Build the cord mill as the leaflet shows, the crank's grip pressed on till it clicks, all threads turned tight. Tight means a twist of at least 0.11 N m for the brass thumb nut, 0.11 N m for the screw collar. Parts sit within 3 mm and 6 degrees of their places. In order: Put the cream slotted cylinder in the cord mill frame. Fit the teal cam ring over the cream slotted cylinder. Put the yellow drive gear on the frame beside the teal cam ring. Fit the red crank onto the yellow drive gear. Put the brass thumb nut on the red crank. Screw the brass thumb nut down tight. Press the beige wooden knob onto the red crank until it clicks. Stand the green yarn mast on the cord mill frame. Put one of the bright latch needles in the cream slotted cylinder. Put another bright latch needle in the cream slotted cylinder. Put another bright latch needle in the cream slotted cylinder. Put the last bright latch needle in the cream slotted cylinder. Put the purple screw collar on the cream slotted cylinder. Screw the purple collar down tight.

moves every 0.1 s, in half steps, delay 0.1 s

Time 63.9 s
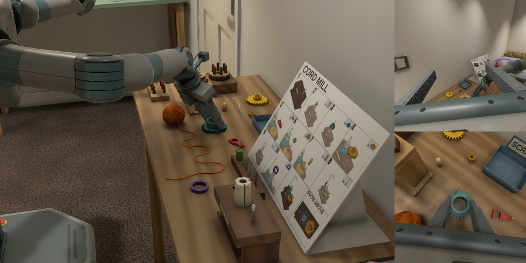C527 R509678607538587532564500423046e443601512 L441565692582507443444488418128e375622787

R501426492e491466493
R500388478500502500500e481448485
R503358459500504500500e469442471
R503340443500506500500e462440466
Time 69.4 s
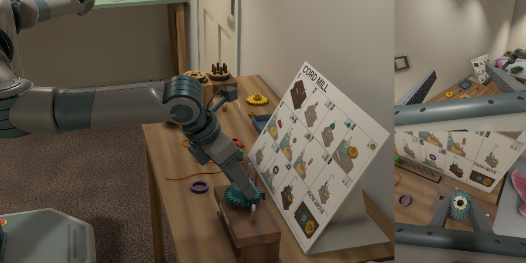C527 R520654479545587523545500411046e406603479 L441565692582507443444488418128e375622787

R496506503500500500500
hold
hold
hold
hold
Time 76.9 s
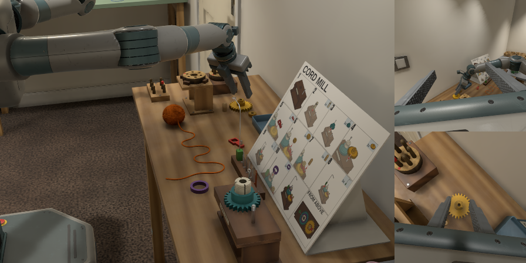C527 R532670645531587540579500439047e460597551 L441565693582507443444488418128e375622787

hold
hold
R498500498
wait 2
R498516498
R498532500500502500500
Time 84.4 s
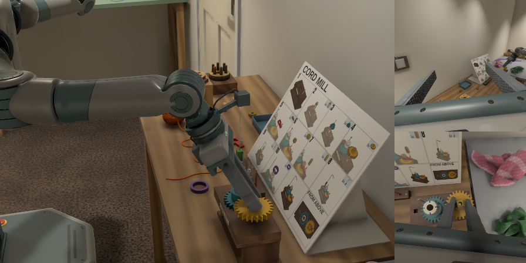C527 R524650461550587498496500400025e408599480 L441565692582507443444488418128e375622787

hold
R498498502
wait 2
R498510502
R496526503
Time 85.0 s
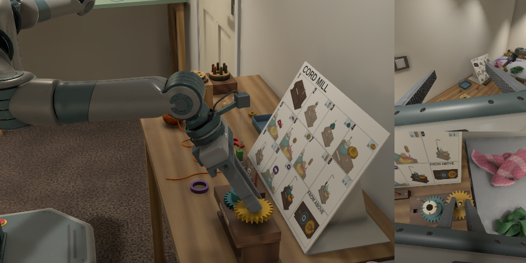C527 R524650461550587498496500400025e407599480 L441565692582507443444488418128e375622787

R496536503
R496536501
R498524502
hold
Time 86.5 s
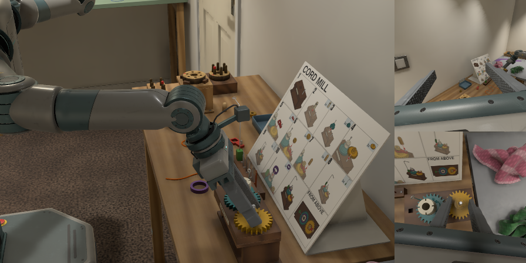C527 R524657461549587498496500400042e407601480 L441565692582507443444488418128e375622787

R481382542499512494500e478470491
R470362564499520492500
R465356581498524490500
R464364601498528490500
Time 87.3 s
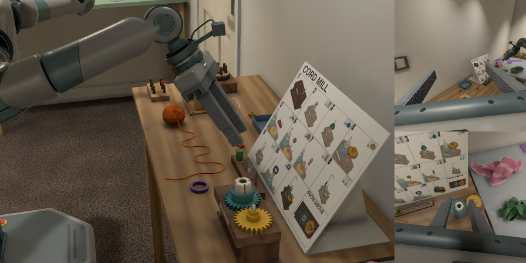C527 R517621483554583485475499403042e402594478 L441565692582507443444488418128e375622787

R488470672498528490500e554442544
R491480674496528490500
R493488676497528492500
R495496675497526492500
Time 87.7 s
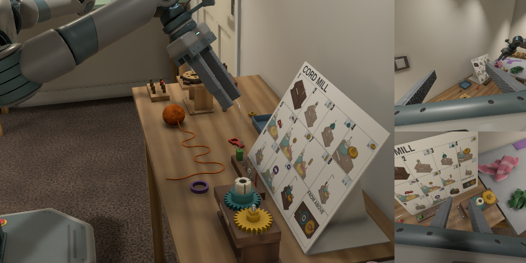C527 R515615510556579475460499409042e408586483 L441565692582507443444488418128e375622787

R497502675497526492500e595434598
R496512673496526490500e600436613
R498520673494528491500e603440629
R501536666494530491500e607456642
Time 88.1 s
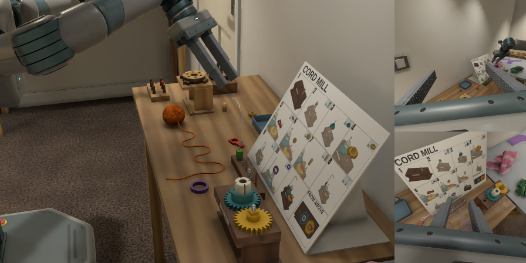C527 R515615537555576465446499416042e423576497 L441565692582507443444488418128e375622787

R504554659494530491500e609474654
R510582644495530493500e605498655
R513606626494530491500e598524652
R516632599493530493500e590550641
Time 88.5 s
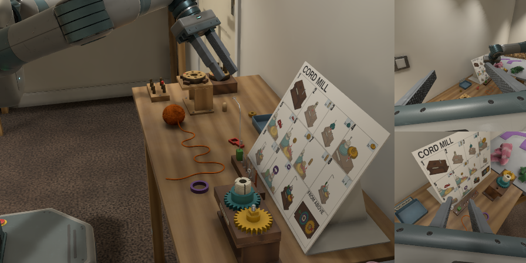C527 R516623563551572453433499426042e440570520 L441565692582507443444488418128e375622787

R519648576492530491500e580570629
R522656557493528493500
R522658545493526493500
R518646534495522495500
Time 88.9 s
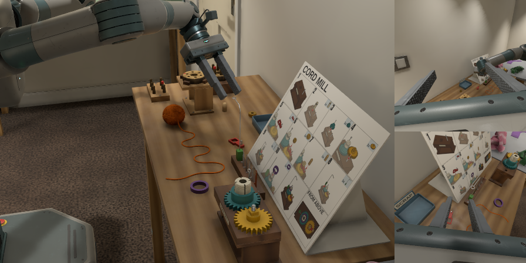C527 R519645577545567442421499438042e453579542 L441565693582507443444488418128e375622787

R513628526497516494500
R507598515497510496500
R503570508
R500540502
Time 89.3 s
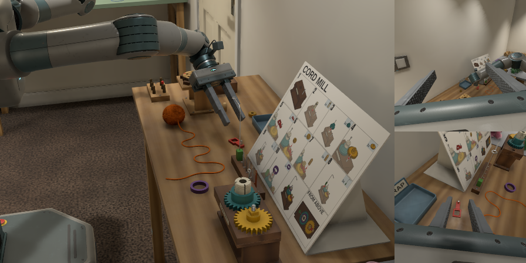C527 R522667582540564435415500447042e460593554 L441565693582507443444488418128e375622787

hold
hold
hold
hold
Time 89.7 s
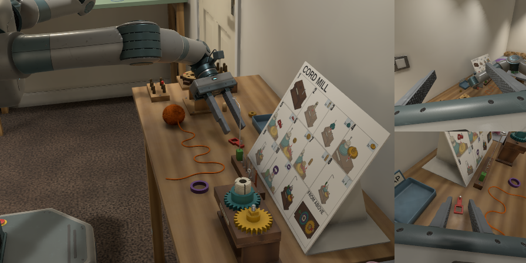C527 R522672583540564434415500448042e461597556 L441565693582507443444488418128e375622787

hold
hold
R499500494
hold
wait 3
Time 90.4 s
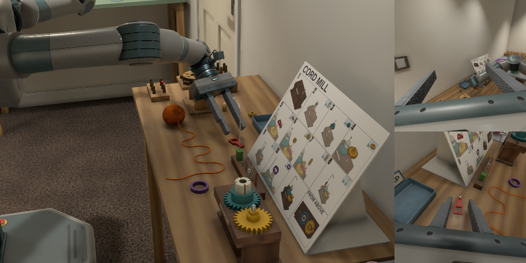C527 R522672582540564435415500447042e460597555 L441565693582507443444488418128e375622787

R498516498
R498532500
R500544500502498500500e504522510
R500542500
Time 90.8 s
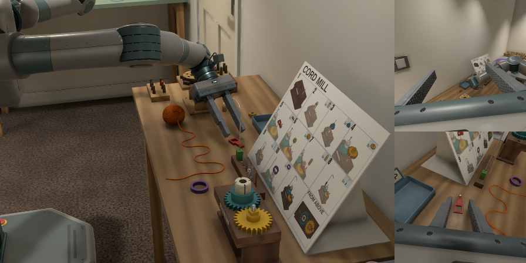C527 R522675582540564435415500447042e461598556 L441565693582507443444488418128e375622787

R500528498
R498514498
hold
hold
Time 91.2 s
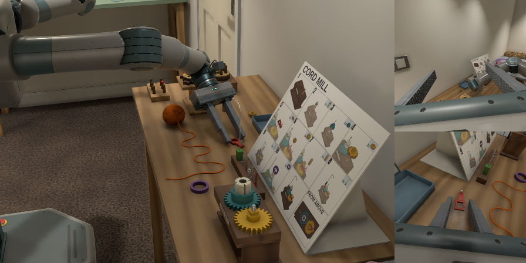C527 R523680582541565435415500447042e461600556 L441565693582507443444488418128e376622787

hold
R498498498500500500475
hold
hold
hold
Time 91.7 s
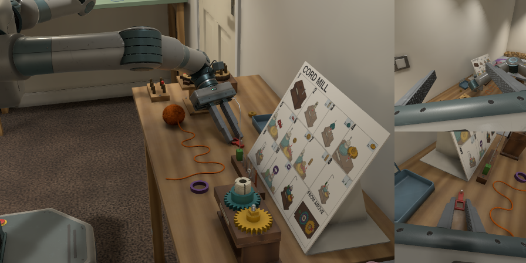C527 R522680582541565435415500447025e461600556 L441565693582507443444488418128e376622787

R498484498
R495462497500500498490
R480430487500502498500
R450404468500504500500
R425388442500506500500
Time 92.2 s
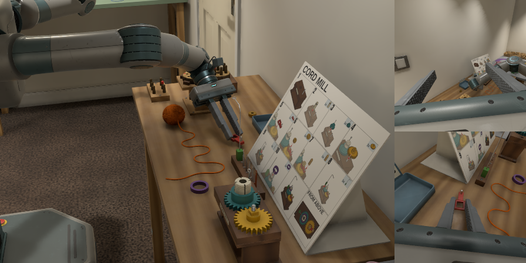C527 R522675582541564435415500447025e460598555 L441565693582507443444488418128e376622787

R411386414500508502500e459424401
R417398382500510502500e445412390
R437418352500512502500e435424379
R457440331498512502500e427448368
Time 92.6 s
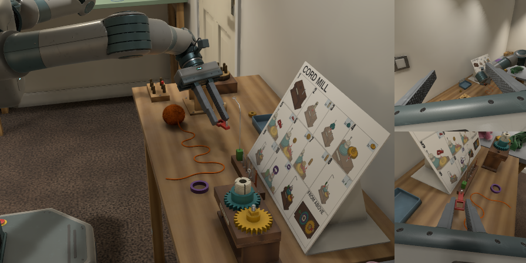C527 R510658571539564435414501449025e454586540 L441565693582507443444488418128e375622787

R474456320498510502500
R483464314498510500500
R491468313500508500500
R495470312500508500500
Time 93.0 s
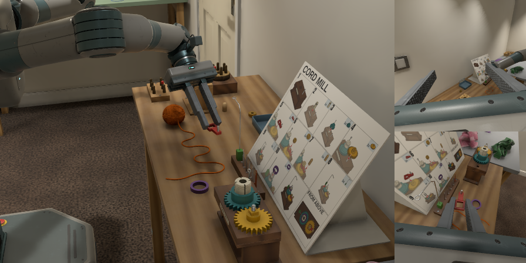C527 R505650544535565432411500454025e442579518 L441565692582507443444488418128e375622787

R499472314500508500500
R501474313498508498500
R504476315498508498500
R509476314498508498500
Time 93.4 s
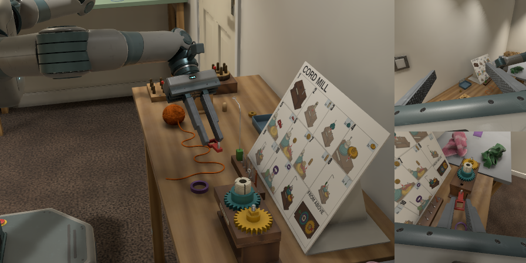C527 R505645514532565431409500458025e428584499 L441565692582507443444488418128e375622787

R520478316498508500500
R537480321498508500500
R561484332498508498500
R577492351498508498500
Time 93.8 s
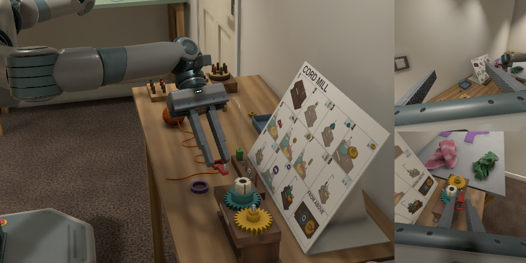C527 R508642485528565430407499462025e417590488 L441565692582507443444488418128e375622787

R582500373498506498500
R570512407498504498500
R545526444
R524528476
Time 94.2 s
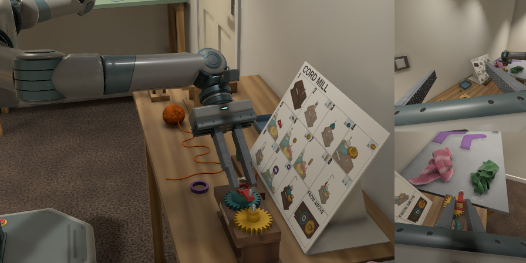C527 R520643462524565428406499467025e420591490 L441565692582507443444488418128e375622787

R509520494
R502508502500500498500
hold
hold
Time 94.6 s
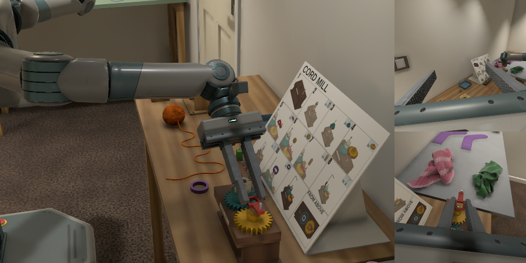C527 R523647459525564428406499467025e422593491 L441565692582507443444488418128e375622787

R498498502
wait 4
R496496503
R497496505
hold
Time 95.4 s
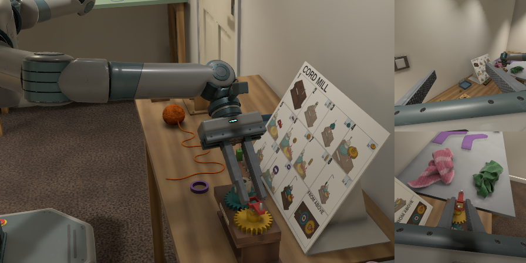C527 R523647459525564428406500467025e423593491 L441565692582507443444488418128e375622787

R498496502
hold
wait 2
R498502502500498500500
R500510502
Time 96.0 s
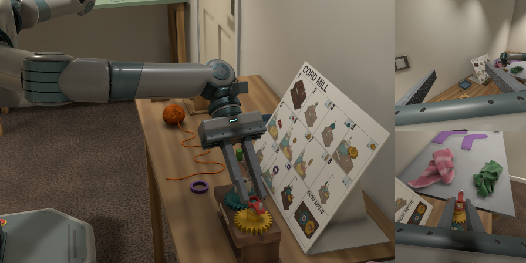C527 R523647460525565428406500467025e423593492 L441565692582507443444488418128e375622787

R500516502
R498522500
R498524500
R498524500
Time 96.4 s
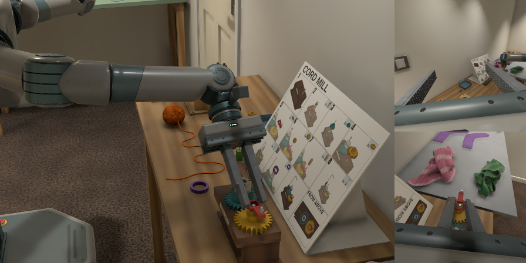C527 R523650460526565428406500466025e423594491 L441565692582507443444488418128e375622787

R498518500
R498510498
hold
hold
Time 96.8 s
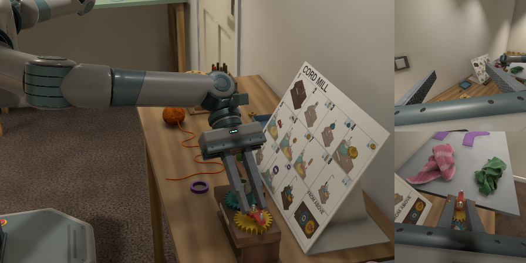C527 R523653459526565428406500466025e423596491 L441565692582507443444488418128e375622787

R498498500
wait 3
R498498500500498500514
hold
hold
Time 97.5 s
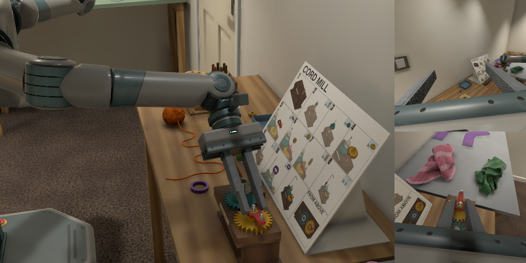C527 R523653459526565428406500466027e423596491 L441565692582507443444488418128e375622787

hold
R496494503
R496480503
R498462500
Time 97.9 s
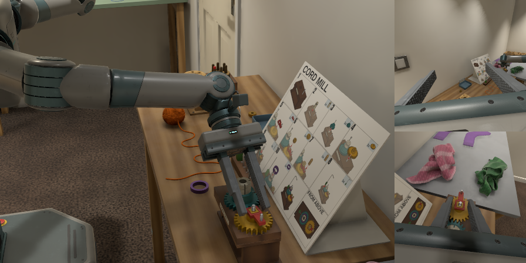C527 R523653459526565428406500465039e423596491 L441565692582507443444488418128e375622787

R498440500
R498430500
R498432502
R498446502
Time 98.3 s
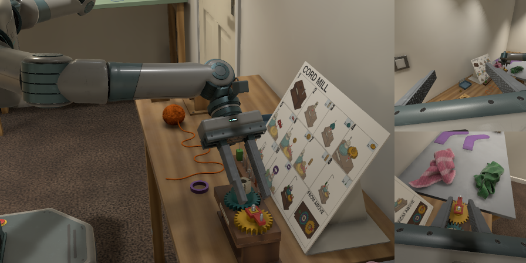C527 R523645459526565428406500465039e422594491 L441565692582507443444488418128e375622787

R498466502
hold
hold
hold
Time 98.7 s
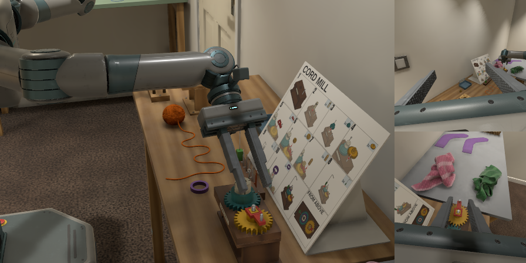C527 R524640459526565428406500465039e422592491 L441565692582507443444488418128e375622787

R496496501
hold
B501497500
B504487499
B508473498
B512459498
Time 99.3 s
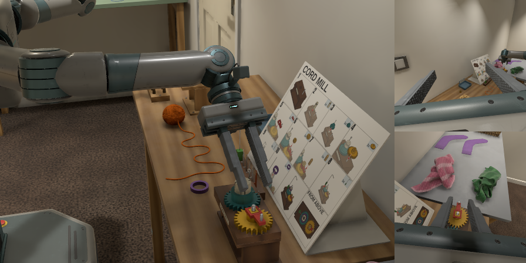C527 R524638457526564428406500465039e423592489 L442565691582507443444487418128e376622785

B515448497
B518441496
B518439496
B517442497
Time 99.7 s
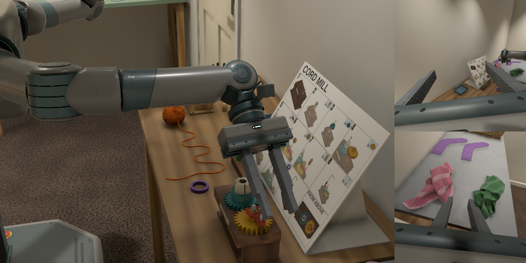C527 R534640435525565428406500466039e431592471 L454565668581507442443488418128e388622767

R496494503 B515448497
B513458497
B509471498
B504485499
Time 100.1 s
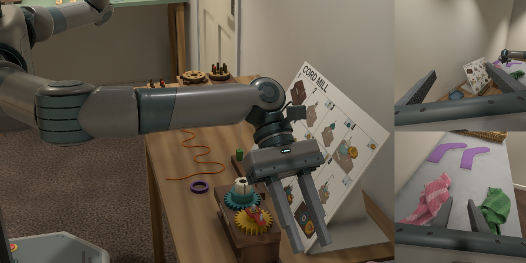C527 R543640414525565428406500467039e441592450 L465565648581507442443488419128e400622746

hold
hold
hold
hold
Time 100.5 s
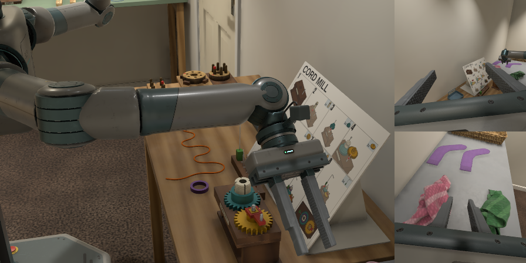C527 R543639413525564428406500467039e442592446 L465565648581507442443488419128e401622743

hold
hold
hold
hold
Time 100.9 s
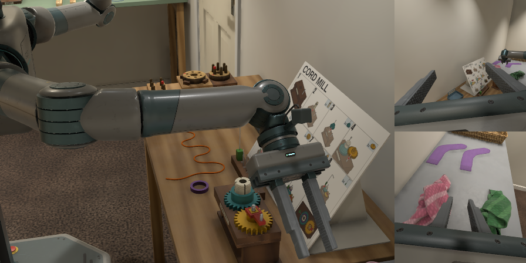C527 R543640412525565428406500467039e442592446 L466565647581507442443488419128e402622743

hold
hold
R499490525502494502505
R498482555505488503500
R501472602509478504500
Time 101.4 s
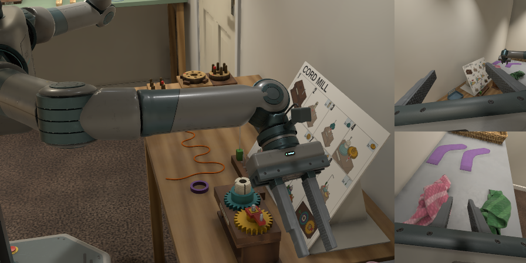C527 R543640413525565428406499467044e442592446 L466565647581507442443488419128e402622743

R502466638513470506500
R501464667516464509500e502470510
R500468683516460511500
R499474691517458513500
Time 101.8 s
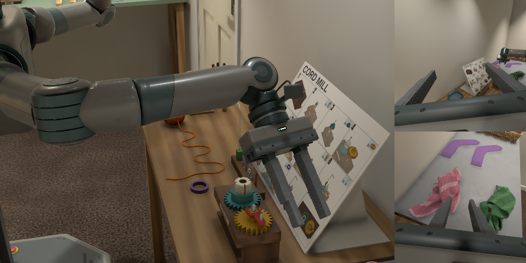C527 R544635431533570436411499454044e441589446 L466565647581507442443488419128e402622743

R498482696517458515500
R498488698515458517500e536468540
R497494698515458517500e541466547
R497496698515458517500e547466554
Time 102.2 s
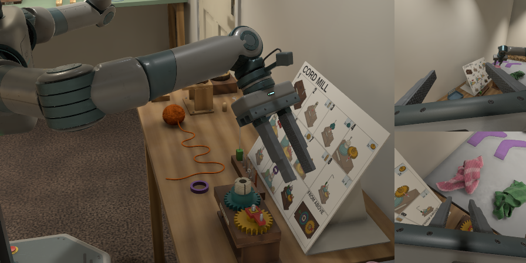C527 R544632461540577451424498435044e444585450 L466565647581507442443488419128e402622743

R497498698515458515500e550470560
R495498698515458517500e553472567
R495498698514458518500e557474575
R494500696512458518500e560476582
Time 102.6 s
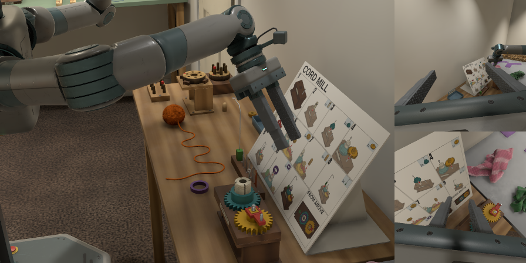C527 R544632493543584466441497419044e452579458 L466565647581507442443488419128e402622743

R494502696512458518500e562478590
R494504694510458519500e563482598
R492506695510458519500e563486606
R491508693508456521500e562492613
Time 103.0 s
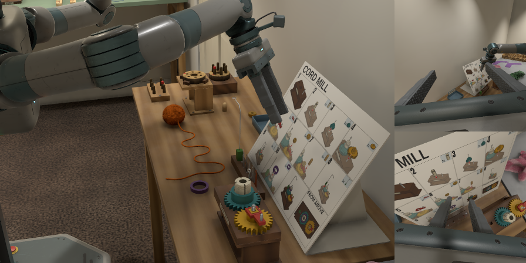C527 R544632524540590481462497408044e461575472 L466565647581507442443488419128e402622743

R491510691506458521500e562496625
R491512691504458522500e560502633
R489512691504458520500e557506642
R489512691504458520500e550512649
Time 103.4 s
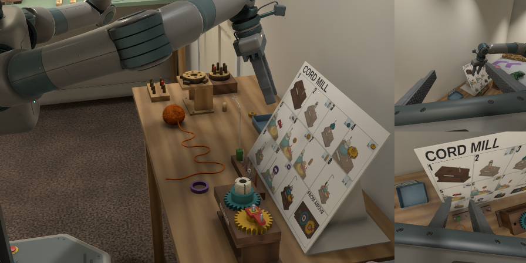C527 R543634554532595492484497401044e471574491 L466565647581507442443488419128e402622743

R489514689504458520500
R488528685502456520500
R489544681502456520500
R489570669500456520500
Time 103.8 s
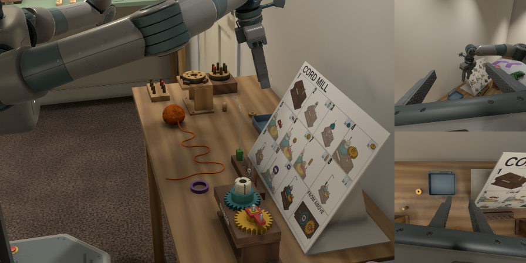C527 R541636585521598499508498400044e478576515 L466565647581507442443488419128e402622743

R491594656498456521500
R489614638495456519500
R490628622495458519500
R490626600495464515500
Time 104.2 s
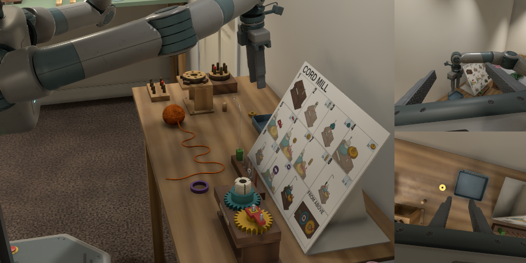C527 R540650611509600502532499405044e482586542 L466565647581507442443488419128e402622743

R492618577496472511500
R495594548497482507500
R498572523498490502500
R499542506
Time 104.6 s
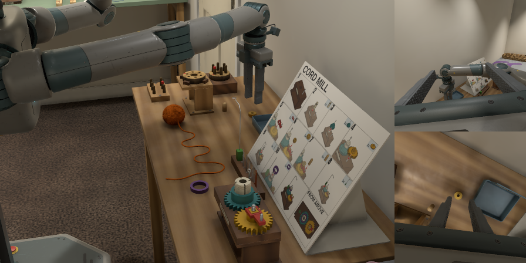C527 R539669626500600500548500412044e479600564 L466565648581507442443488419128e402622743

hold
hold
hold
R497498496
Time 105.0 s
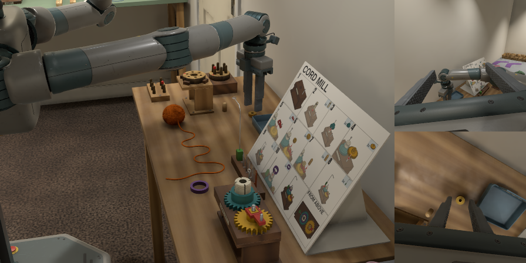C527 R539675627500600499550500413044e479604567 L466565647581507442443488419128e402622743

hold
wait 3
R497498493
hold
hold
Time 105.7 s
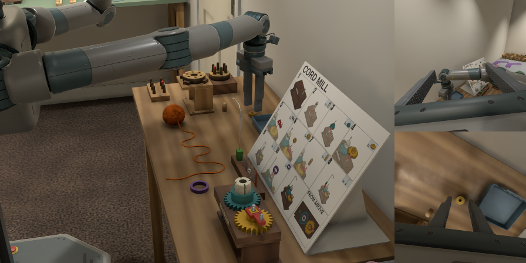C527 R539675627500600499550499413044e479604566 L466565647581507442443488419128e402622743

hold
R495498497
hold
hold
R496512499502498500500
